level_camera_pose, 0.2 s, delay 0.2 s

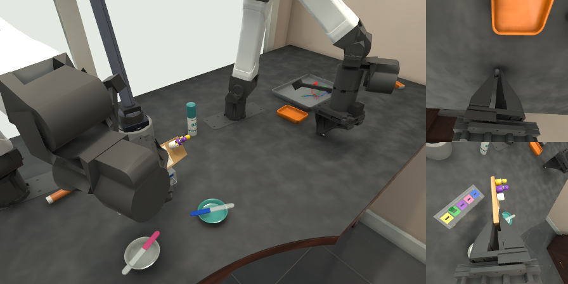R -90 304 358, 37 71 59, 87 -49 4, 8. L 301 434 613, 4 100 -7, 84 0 54, 9. Camera 447, 0 61 79, 100 0 0
R477576339537571559587451504008 L575608403504600493584500554009

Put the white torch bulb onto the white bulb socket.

R477576339537571560587451504000 L572596400508600496590495544004
